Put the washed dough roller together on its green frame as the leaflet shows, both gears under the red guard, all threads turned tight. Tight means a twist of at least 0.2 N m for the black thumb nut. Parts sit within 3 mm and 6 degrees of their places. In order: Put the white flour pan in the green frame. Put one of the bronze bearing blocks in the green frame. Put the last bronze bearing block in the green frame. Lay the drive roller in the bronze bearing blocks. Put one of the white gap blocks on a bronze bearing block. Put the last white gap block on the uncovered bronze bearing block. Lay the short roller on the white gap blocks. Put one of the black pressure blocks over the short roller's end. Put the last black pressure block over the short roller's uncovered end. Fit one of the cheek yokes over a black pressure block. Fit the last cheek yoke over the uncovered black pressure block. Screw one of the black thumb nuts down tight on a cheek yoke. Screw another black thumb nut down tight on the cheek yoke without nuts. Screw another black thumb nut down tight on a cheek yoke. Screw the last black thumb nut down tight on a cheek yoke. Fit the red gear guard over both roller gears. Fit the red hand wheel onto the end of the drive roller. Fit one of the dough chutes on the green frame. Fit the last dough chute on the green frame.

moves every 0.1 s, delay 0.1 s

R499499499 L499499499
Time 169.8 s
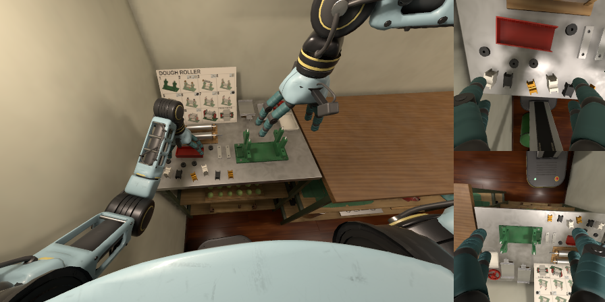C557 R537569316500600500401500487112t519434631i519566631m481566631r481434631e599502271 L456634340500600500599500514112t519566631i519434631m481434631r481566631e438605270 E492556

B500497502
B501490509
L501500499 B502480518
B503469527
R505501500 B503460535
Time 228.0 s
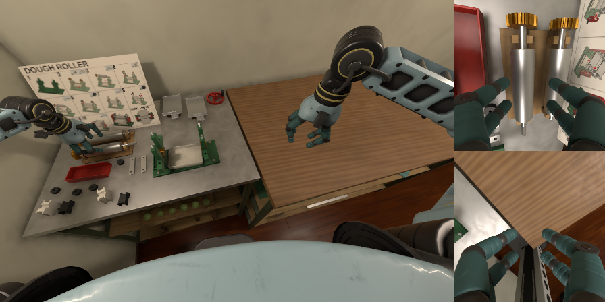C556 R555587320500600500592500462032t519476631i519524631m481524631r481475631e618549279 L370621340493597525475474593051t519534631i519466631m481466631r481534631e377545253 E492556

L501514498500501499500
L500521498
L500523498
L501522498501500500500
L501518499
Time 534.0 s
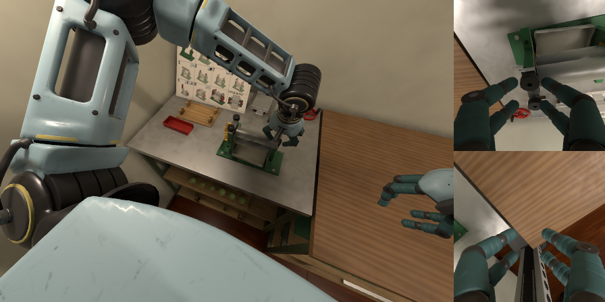C556 R596587270500600500552500414032t519476631i519524631m481524631r481475631e622551201 L544597329517595527416500554030t519524631i519477631m481477631r481523631e465512319 E529556

Lt500494500i500505500m500504500r500495500
L498500499500502500500
L499500500500504500500t500494500i500505500m500504500r500495500
L499500499500507499500t500500499i500504500m500504500r500496500
L500499499500513499500t500497499i500502499m500501500r500499500
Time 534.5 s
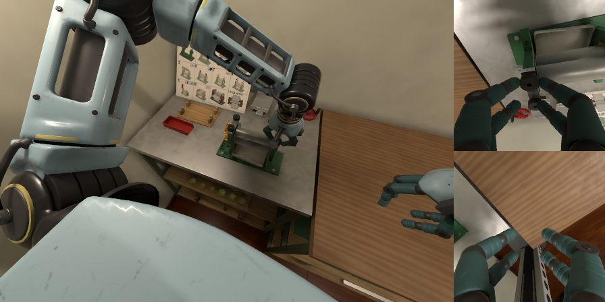C556 R596587270500600500552500414032t519476631i519524631m481524631r481475631e622551201 L544596329517595527417500555023t519519632i519480631m481481631r481518631e465512320 E529556

L501499498500520500500t500485494i500520491m500518493r500482492
L501499497500535500500t500475488i500534481m500531483r500468482e484510510
L502499494500553500500t500472485i500539475m500535477r500465477
L502499492500568500500t500475488i500536479m500522486r500479486
L501499491500576500500t499477489i500534481m500519488r500481488
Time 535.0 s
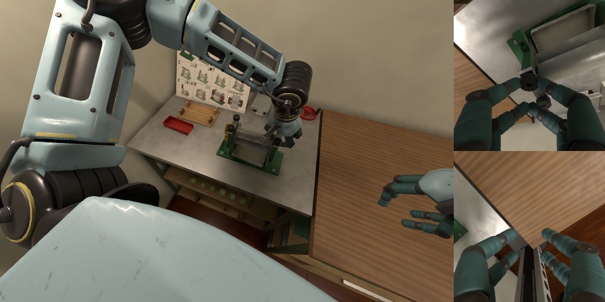C556 R596587270500600500552500414032t519476631i519524631m481524631r481475631e622551201 L545597328524595521434500575018t519517630i519483630m481494626r481504626e460515322 E529556

L499499490500579499500t499478490i500532483m500517490r500483490
L498499490500580499500t500479491i500530484m500516491r500485491
L496499490500580499500t500480491i500529485m500515492r500486492
L494499491499580499500t500480492i500528486m500514493r500486493
L492499492499580499500t500481492i500527487m500513493r500487493
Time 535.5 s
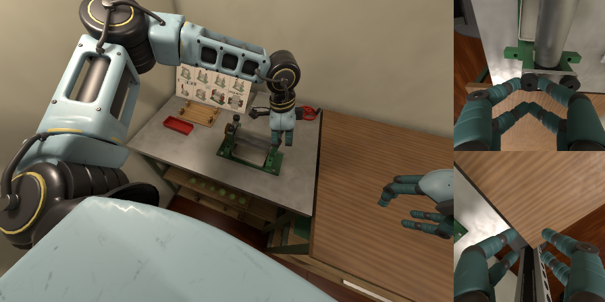C557 R596588270500600500552500414032t519476631i519524631m481524631r481475631e622551200 L545597324529595487541500591018t519517630i519483631m481494626r481504626e454530329 E529556

L491499493499581499500r500488493
L490499495499581499500t500482493i500525488m500512494r500489494e536514497
L489499496500581500500i500525489m500511495r500490495
L489499499500580500500t499483494i500524489
L489499501500580500500i500523490m500510495r500491495
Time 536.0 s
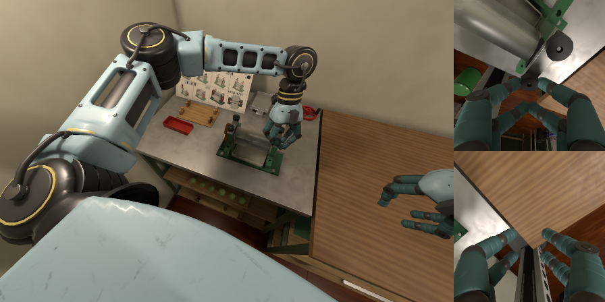C557 R596588270500600500552500414032t519476631i519524631m481524631r481475631e622551200 L542597322502595468600500505018t519517631i519483631m481493627r481505626e465538330 E529556

L490499502500580500500t499484494m500509495
L491499504500581500500t500485494i500521491m500508496r500493496
L493499505501581500500t500486495i500520492m500507497r500494497
L494499507501581500500t500487495i500519492m500506497r500495497e518492491
L496499507501581501500t500488496m500505498r500495498
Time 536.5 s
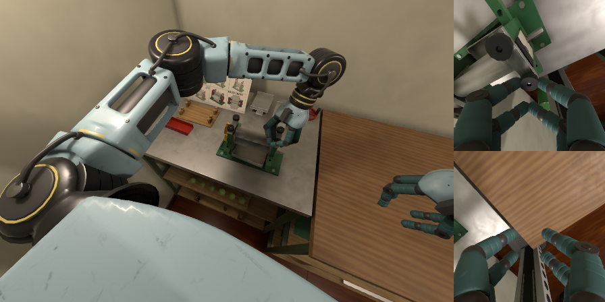C557 R596588270500600500552500414032t519476631i519524631m481524631r481475631e622551200 L538597323475595480559499419018t519517631i519482631m481493627r481505627e476540326 E529556

L498499508501581501500i500519493r500496498
L500499508501580501500t499489496i500519493m500504498
L502499508501580500500t499490497i500518493r500496498
L503499507501581500500t499491497i500517493m500503499r500497499
L505499505501581500500i500517494m500502499r500498499
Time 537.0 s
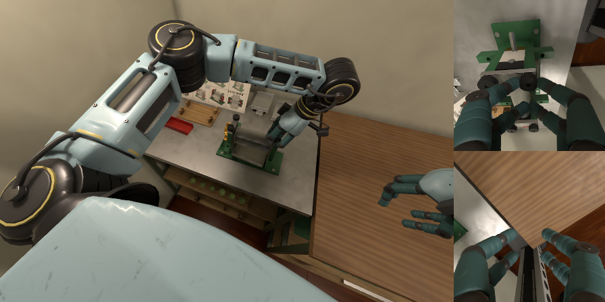C556 R596587270500600500552500414032t519476631i519524631m481524631r481475631e622551201 L538596328473595517446499416019t519516631i519481631m481493627r481506627e477536326 E529556

L506499503501577500500t500491497i500516494
L506499502500570500500t500492497m500501499r500499499
L504499501500554500500i500515494
L502499500500533500500i500515495r500499500
Lt500491497i500517494m500503499r500498499
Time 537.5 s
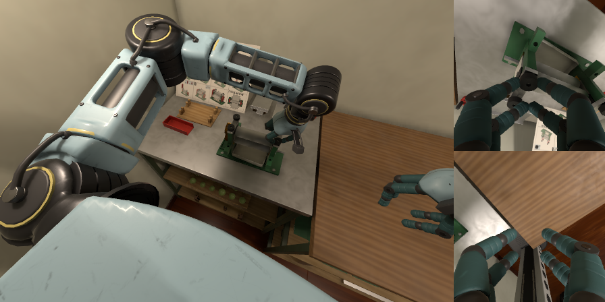C556 R596587270500600500552500414032t519476631i519524631m481524631r481475631e622551201 L542596330500595532400500501019t519517631i519482631m481492627r481506627e467535329 E529556

Lt500489496i500519492m500505498r500495498
Li500520492m500506498
Lm500505498
Li500518493m500504498
Lt500495498i500509497m500502499r500498499
L499499499500499500500t500501500i500499500m500499500r500501500
L499499499500497500500t500502500i500498500m500498500r500502500
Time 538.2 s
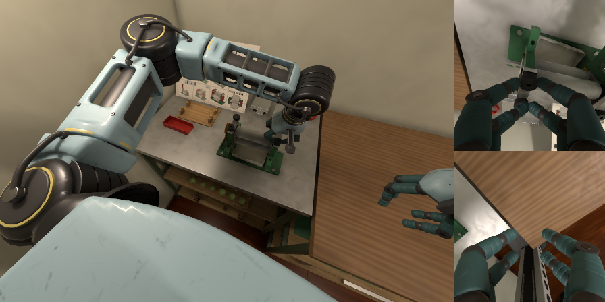C556 R596587270500600500552500414032t519476631i519524631m481524631r481475631e622551201 L542596330505595532401500514019t519517631i519481631m481493627r481506627e465535329 E529556

L498499499500495500500t500504500i500496500m500496500r500504500
L497499500500490500500t500505500i500495500m500491502r500510502
L497498500500484500500t500505500m500489503r500512503
L495498499500468500500t500502500i500499500m500490503r500511503e515496495
L493497498500450500500m500493502r500508502
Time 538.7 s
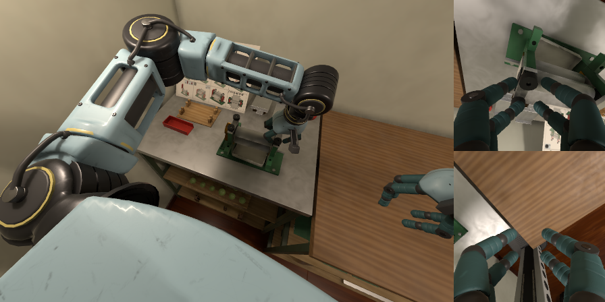C556 R596587270500600500552500414032t519476631i519524631m481524631r481475631e622551201 L542596330500595532400500502031t519523631i519476631m481484629r481516629e467535329 E529556

L492497497500434500500m500495501
L492498495500426500500r500503501
L492499494501422500500r500502501
L493499493501422500500
L494499492501421500500
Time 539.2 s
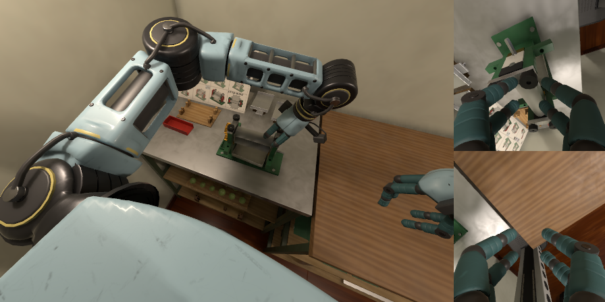C556 R596587270500600500552500414032t519476631i519524631m481524631r481475631e622551201 L538596328475595520438500422030t519523631i519477631m481478631r481522631e475535326 E529556

L496499491500421500500
L498500491500421500500e502506501
L500499491500421501500
L502500492500421501500
L504499492500421500500
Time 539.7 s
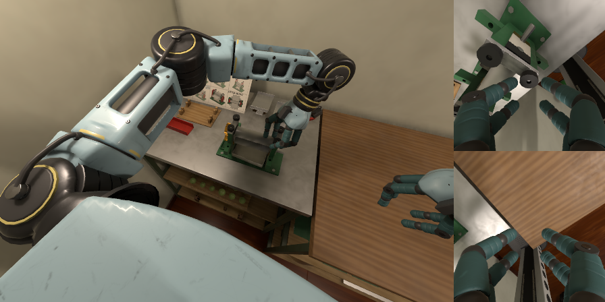C556 R596587270500600500552500414032t519476631i519524631m481524631r481475631e622551201 L538596324471595487540500408030t519523631i519477631m481477631r481523631e478538326 E529556

L505499494500421500500
L506499496500421500500e470499510
L506499497499421500500e466495509
L507499499499421500500e464491507
L507499500499421499500
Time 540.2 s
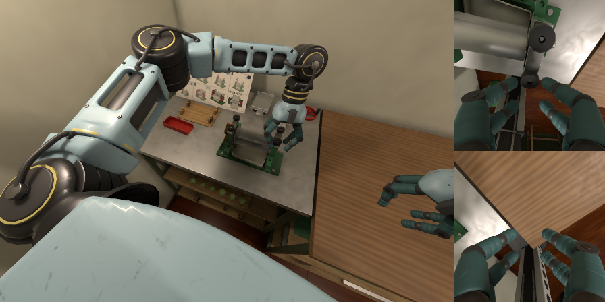C556 R596588270500600500552500414032t519476631i519524631m481524631r481475631e622551201 L541596322494595469598500482030t519523631i519477631m481477631r481523631e468539329 E529556

L506499503499421499500
L505499504499421499500
L504499505499421499500
L503499506499421499500e486471492
L502499507499421499500e496465488
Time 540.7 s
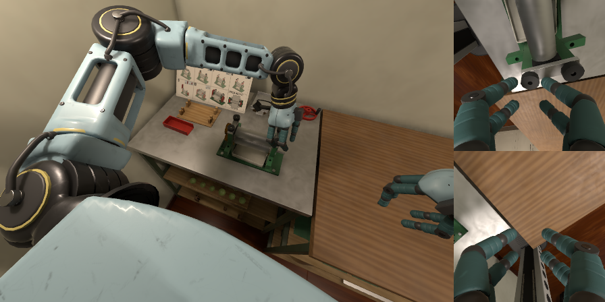C556 R596588270500600500552500414032t519476631i519524631m481524631r481475631e622551201 L545596323527595484553500585030t519523631i519477631m481477631r481523631e455533330 E529556

L500499507499421499500
L498500507499421499500
L496501507500421500500
L495502507500421500500
L495501505501436500500
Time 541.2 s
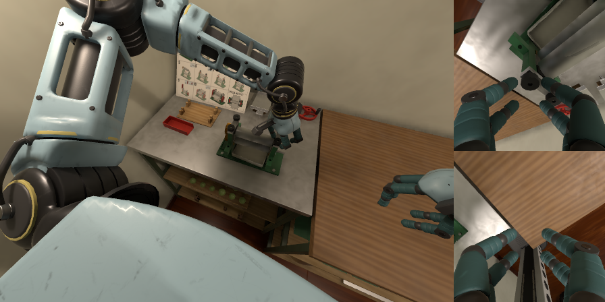C556 R596587270500600500552500414032t519476631i519524631m481524631r481475631e622551201 L545596327529595513460500592030t519523631i519477631m481477631r481523631e457518325 E529556

L496500504501459499500
hold
hold
L498500500
hold
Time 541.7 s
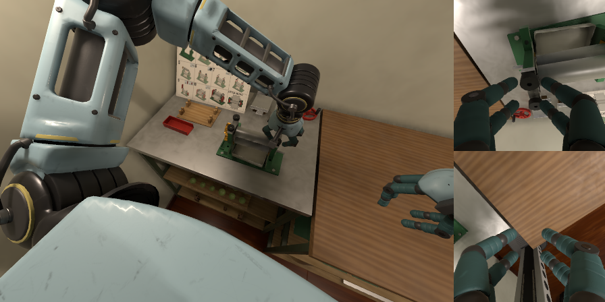C556 R596587270500600500552500414032t519476631i519524631m481524631r481475631e622551201 L544597329518595527417500555030t519523631i519477631m481477631r481523631e464513320 E529556

hold
hold
hold
L498499500500501500500t499495500i500505500m500504500r500495500
L498499500500502500500
L499499499500505500500t500495500i500505500m500504500r500495500
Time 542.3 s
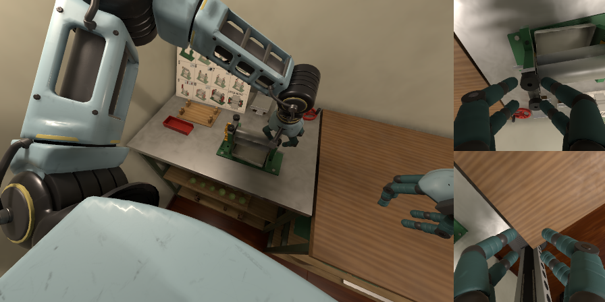C556 R596588270500600500552500414032t519476631i519524631m481524631r481475631e622551201 L544597329518595527417500555030t519523631i519477631m481477631r481523631e464513320 E529556

L499500499500509500500t500499500i500501500m500504500r500495500
L500500498500516500500m500504501r500496500e493503503
L500500498500525500500m500504501
L502500496500542500500t500487495i500520492m500516493r500483492
L502499494500559500500t500475488i500537479m500532480r500467479
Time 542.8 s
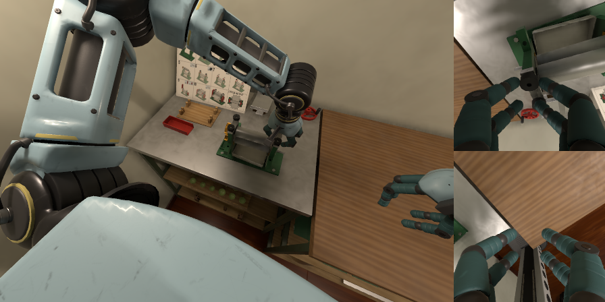C556 R596587270500600500552500414032t519476631i519524631m481524631r481475631e622551201 L544597329521595525424500565024t519520631i519480632m481483631r481516631e462513321 E529556

L502499492500572500500t500468482i500545468m500539469r500460469
L500499491500578499500t500470483i500542471m500529477r500471477
L498499491500579499500m500529478r500471478
L497499491500580499500t500471484
L495499491500580499500
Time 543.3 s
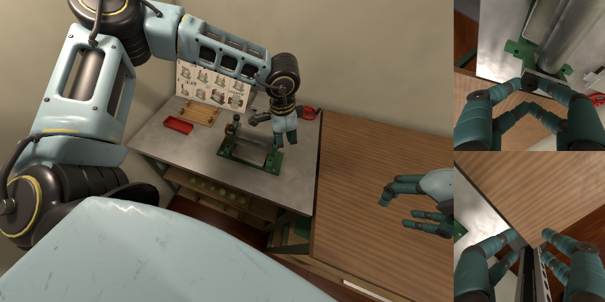C557 R596587270500600500552500414032t519476631i519524631m481524631r481475631e622551200 L546597325531595497509500600017t519517630i519484631m481494626r481504626e454525328 E529556

L493499492499581499500
L492499493499581499500e527521502
L491499494499581499500
L490499496500581499500
L489499498500580499500
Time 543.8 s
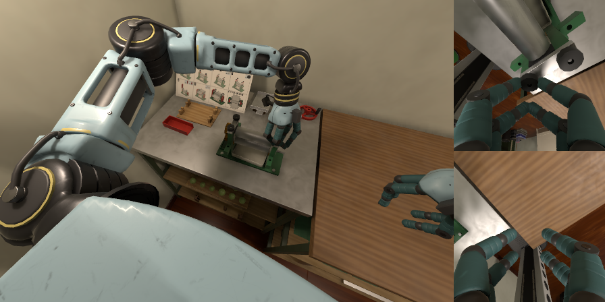C557 R596587270500600500552500414032t519476631i519524631m481524631r481475631e622551201 L543597322511595470593501537017t519517630i519484630m481494627r481504626e460536330 E529556

L490499500500577500500
L490499501500571500500
L492499501500557500500
L494499501500542500500
L495499501500531500500
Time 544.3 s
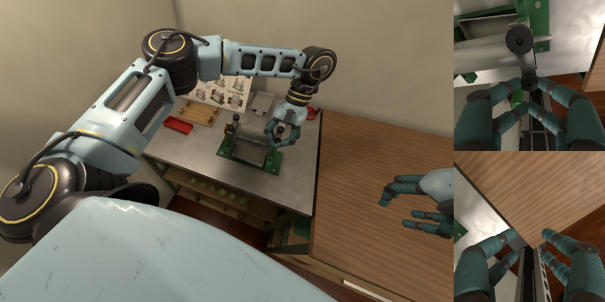C557 R596587270500600500552500414032t519476631i519524631m481524631r481475631e622551200 L539597322481595473581500442017t519517630i519484631m481494627r481504626e473540328 E529556

L495499501501525500500
L496499500501524500500
L496499501501523500500e507495496
L496499501501523500500
L496499501501523499500i501542470
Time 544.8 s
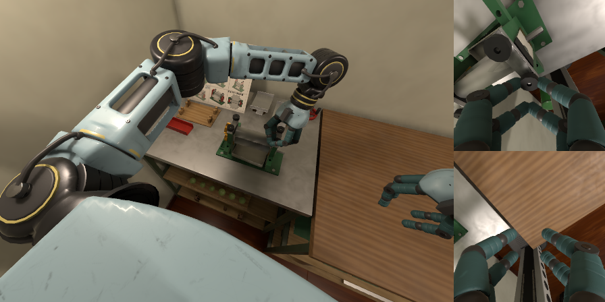C557 R596587270500600500552500414032t519476631i519524631m481524631r481475631e622551200 L538597323472594482554500416017t520516630i519483631m481494627r481504626e476539326 E529556

L496499501500523499500
L497499501500523499500
L497499501500519500500t498472485i501543470
L497499500501514500500i501543470
L497499500501511500500i501543469
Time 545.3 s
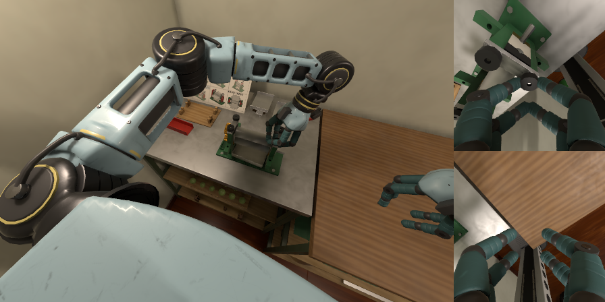C557 R596588270500600500552500414032t519476631i519524631m481524631r481475631e622551200 L538597324469594490529499404017t520516629i519483631m481494627r481504626e478539325 E529556

L497499500501509499500i501543469
L497499500500509499500i501543469
L498499499500500500500i502543469
Li502543469
Li502543469
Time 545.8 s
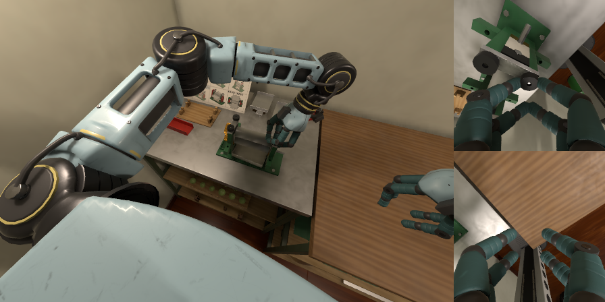C557 R596588270500600500552500414032t519476631i519524631m481524631r481475631e622551200 L537597325468595495515500401017t519516629i519483631m481494627r481504626e478538325 E529556

Li502543469
Li502543469
Li502543469
L497499499501503499500i502543469
L497499500501507499500i502543469
L497499500501508498500i502543469
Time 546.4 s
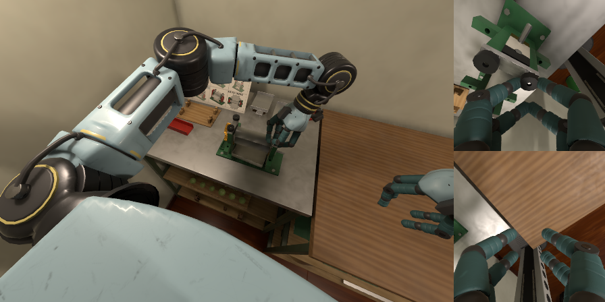C557 R596588270500600500552500414032t519476631i519524631m481524631r481475631e622551200 L537597325467594494518500402017t519516629i519483631m481494627r481504626e479538325 E529556

Li502543469
L497499499i502543469
Li502543469
Li502543469
Lt499472486i502543469
L498499499500500500500i502543469
Li502543469
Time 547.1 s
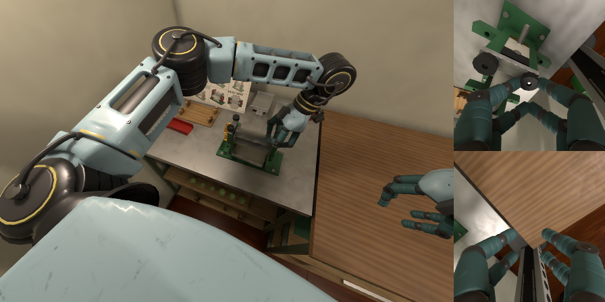C557 R596588270500600500552500414032t519476631i519524631m481524631r481475631e622551200 L537597325468595496512500401017t519516630i519483631m481494627r481504626e478538325 E529556

Li502543469
Li502543469
Li502543469
Lt499484493i502527486m500518489r500483489
Lt500498499i500503499m500501499r500499499
Lt500502500i500498500m500497500r500503500
Lt500504500i500497500m500495500r500505500
Lt500507501i500495500m500489502r500512502
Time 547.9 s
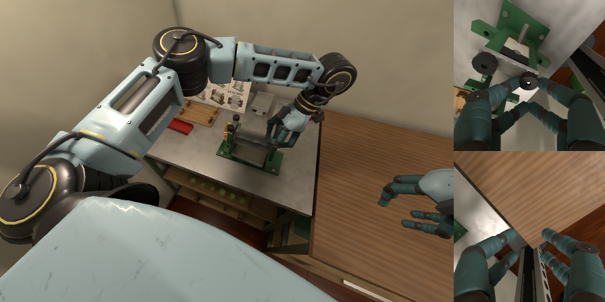C556 R596587270500600500552500414032t519476631i519524631m481524631r481475631e622551201 L537597325468595496513500401020t519517630i519480631m481492627r481506626e478538326 E529556

Lt499508501i500495500m500487503r500514503
Lt499504501i500497500m500488503r500513504
Lm500492503r500509503
Lm500495502r500506502
Lm500497501
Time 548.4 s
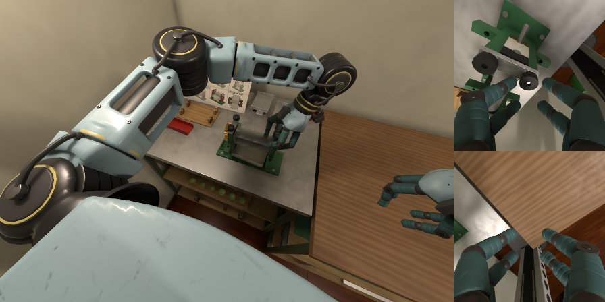C556 R596588270500600500552500414032t519476631i519524631m481524631r481475631e622551201 L537597325468595496512500401033t519525631i519476631m481479630r481521630e478538326 E529556

L498499500
L498497500500501500500
L498493500
L498488499
L498484499
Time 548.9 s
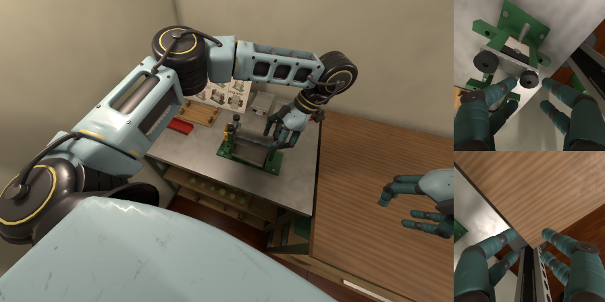C556 R596587270500600500552500414032t519476631i519524631m481524631r481475631e622551201 L537596325468595496512500401032t518524631i519476631m481476631r481524631e478538326 E529556

L498480499e500485496
L498482500e501483495
L499487499
hold
hold
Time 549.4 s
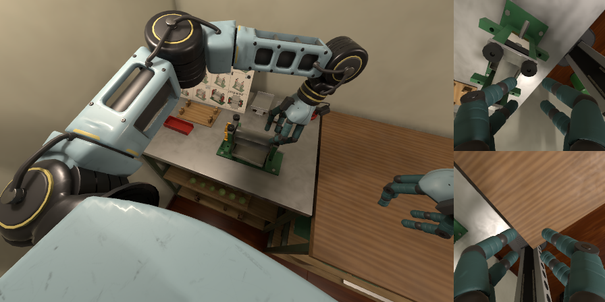C556 R596587270500600500552500414032t519476631i519524631m481524631r481475631e622551201 L537590325468595496511500401032t518524631i519476631m481476631r481524631e478533325 E529556

hold
L498500500
hold
L497496500t500511500i500489500m500489500r500511500
L496488500501499500500t500517500i500483500m500483500r500517500
L491484503501496499500e493486499
L482487509502489499500e483482501
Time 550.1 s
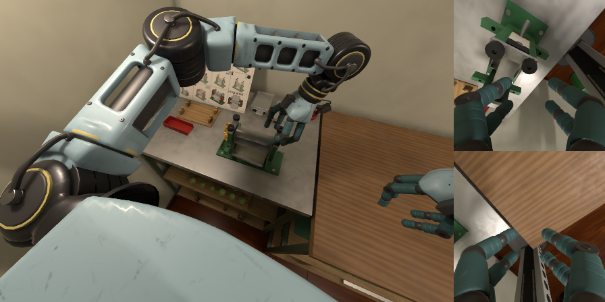C556 R596587270500600500552500414032t519476631i519524631m481524631r481475631e622551201 L537588325468595496511500401048t518533631i519468632m481468631r481531631e478532324 E529556

L468494517504481499500t500503500
L454501525505472499500
L442506531506464499500
L434509535506459499500
L430510537507456499500
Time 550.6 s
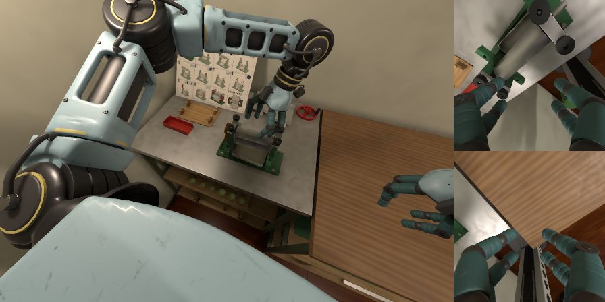C556 R596587270500600500552500414032t519476631i519524631m481524631r481475631e622551201 L522587334472596492543506410066t518541631i519459631m481459631r481541631e465527327 E529556

L428510538507455499500
L427511538508455500500e433506497
L427514539508455500500
L427519538507455500500
L428525538507455499500
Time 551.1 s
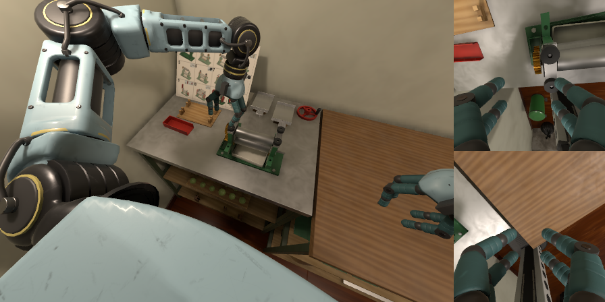C556 R596587270500600500552500414032t519476631i519524631m481524631r481475631e622551201 L495591349480597487587511452066t518541631i519459631m481459631r481541631e437529328 E529556

L429529537508456499500
L430532537508456500500
L430534536508457500500
L431535536508457500500
L431535536508457500500
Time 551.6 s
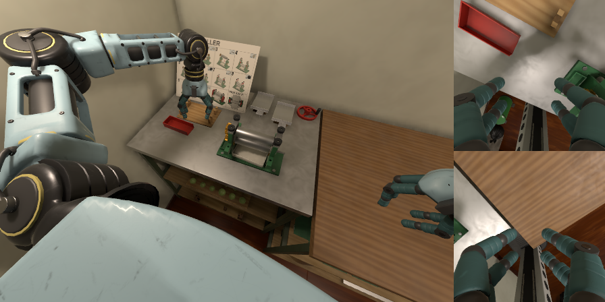C556 R596587270500600500552500414032t519476631i519524631m481524631r481475631e623551201 L471602362489599487599512505066t518541631i519459631m481459631r481541631e417538323 E529556

L431535536508457500500
L431535536508457500500
L430535536508457500500
L433534534508459500500
L438531532508462500500
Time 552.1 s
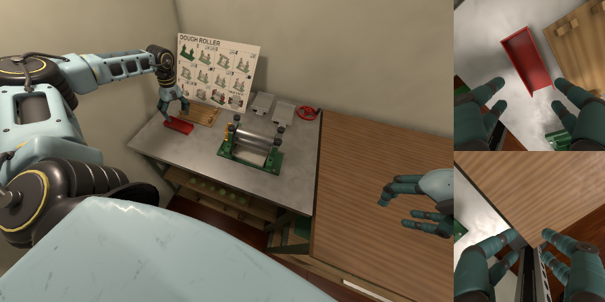C556 R596587270500600500552500414032t519476631i519524631m481524631r481475631e623551201 L442617378498600492575507565066t518541631i519459631m481459631r481541631e407545317 E529556

L448526527507468500500
L460520521506475501500
L472513514504483501500
hold
L493502503
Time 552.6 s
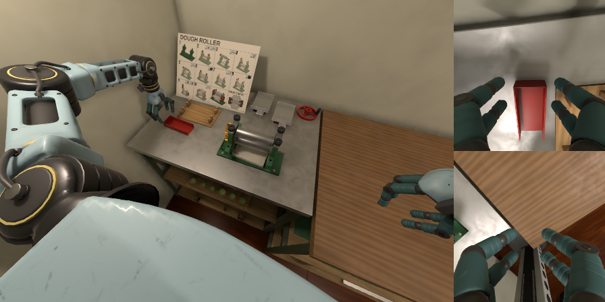C556 R596587270500600500552500414032t519476631i519524631m481524631r481475631e623551201 L424627388500600498546501589066t518541631i519459631m481459631r481541631e407549317 E529556

hold
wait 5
L501499498
hold
hold
L501498499
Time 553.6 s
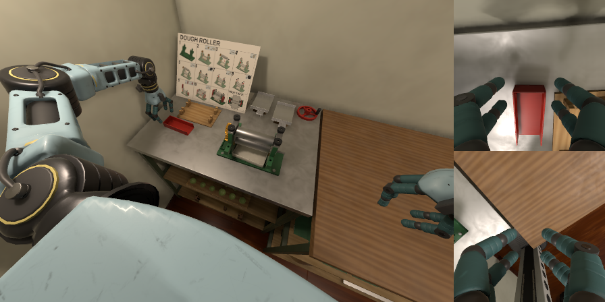C556 R596587270500600500552500414032t519476631i519524631m481524631r481475631e623551201 L423627388499600499544501590066t518541631i519459631m481459631r481541631e407549317 E529556

hold
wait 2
L501507498
L501514497501499499500
L501521497
L501523498
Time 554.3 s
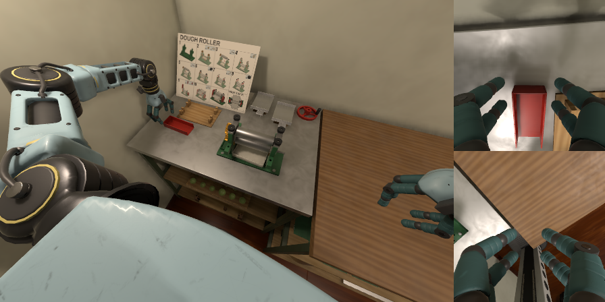C556 R596587270500600500552500414032t519476631i519524631m481524631r481475631e623551201 L424630388500600500544500590066t518541631i519459631m481459631r481541631e407550317 E529556

L501522498
L501518498
L501511499
hold
L500501499
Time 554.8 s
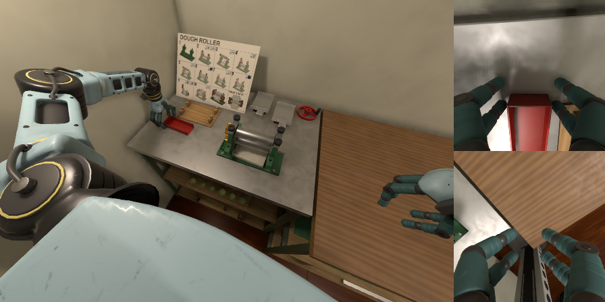C556 R596587270500600500552500414032t519476631i519524631m481524631r481475631e623551201 L424637388500600500543500590066t518541631i519459631m481459631r481541631e409552318 E529556

hold
hold
Lt500495500i500505500m500505500r500495500
hold
Lt500495500m500505500r500495500
Lt500499500i500501500m500501500r500499500
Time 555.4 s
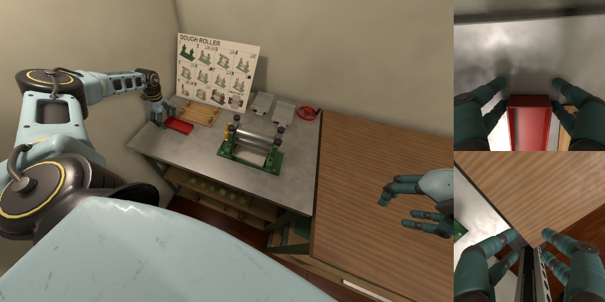C556 R596587270500600500552500414032t519476631i519524631m481524631r481475631e623551201 L424638388500600500543500590059t518537631i519462631m481463631r481537631e409552319 E529556

Lt500496500i500506500m500506500r500494500
Lt500492499i500513498m500513498r500487498
Lt500487498i500520497m500520497r500480497
Lt500501500i500499500m500501500r500499500
hold
Lm500501500
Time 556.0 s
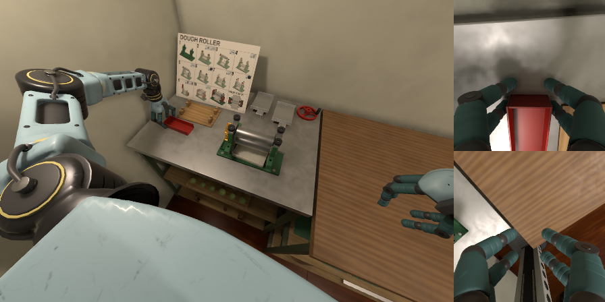C556 R596587270500600500552500414032t519476631i519524631m481524631r481475631e623551201 L424638388500600500543500590035t518527630i519476630m481465631r481535631e409552319 E529556

Lr500498500
Lm500503500
hold
Lr500497500
Lm500504500
L501494499r500496500
L502483498
L504472497m500504499
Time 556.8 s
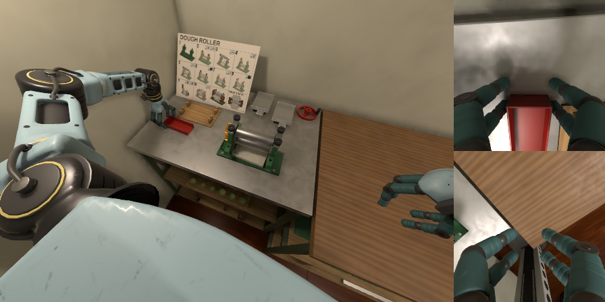C556 R596587270500600500552500414032t519476631i519524631m481524631r481475631e623551201 L424637388500600500543500590052t518534631i519466631m481464631r481536631e409552319 E529556

L507465495
L510462494m500505499r500495499
L513462493
L516464491
L519466490
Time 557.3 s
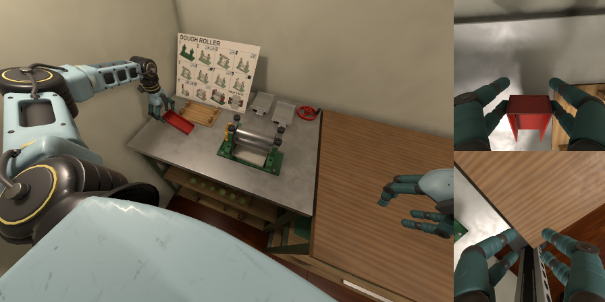C556 R596587270500600500552500414032t519476631i519524631m481524631r481475631e623551201 L427625386500600501543499590052t518534631i519466631m481465631r481535631e405549315 E529556

L522468488m500505500r500495500
L525470487m500506500r500494500
L528473485
L530476484
L532480483
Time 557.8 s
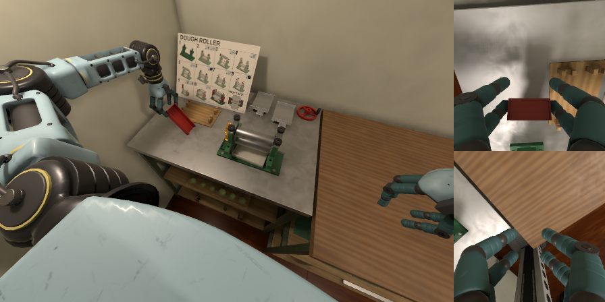C556 R596587270500600500552500414032t519476631i519524631m481524631r481475631e623551201 L436613382500600501543499590052t518534631i519466631m481465631r481535631e403547313 E529556

L533484483
L533486483m500507499r500493499
L532485483
L526482486
L517478491
